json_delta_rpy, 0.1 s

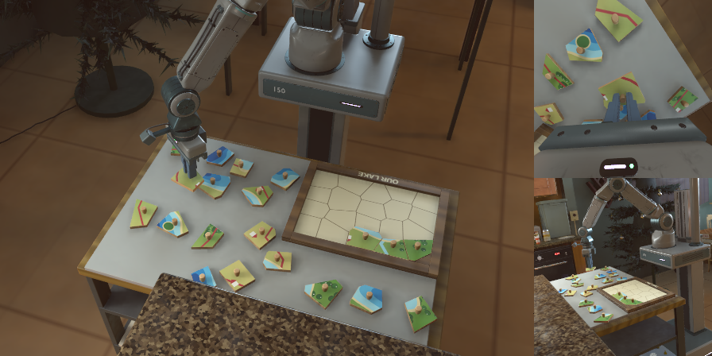R 511 -183 869, 0 -1 -100, -61 -79 1, 11. Base. Camera 1380 305 1864, -66 -22 -72, -32 95 0

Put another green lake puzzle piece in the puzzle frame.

{"arm": {"position": {"x": 1.4, "y": 30.0, "z": -0.2}, "rotation": {"roll": -0.1, "pitch": 0.0, "yaw": 1.6}, "grip": 0.00}}
